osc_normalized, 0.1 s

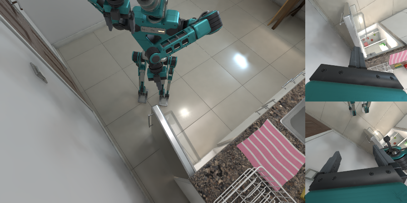R 329 -111 1389, 0 0 -100, 0 100 0, 94. L 467 94 1144, 23 21 -95, -15 97 18, 0. Camera 899 117 1919, -40 -6 -92, -15 99 1

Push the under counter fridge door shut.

[0.000, 0.000, 0.000, 0.000, 0.000, 0.000, -1.00, 0.081, -0.023, -0.123, 0.025, -0.032, 0.019, 1.00]
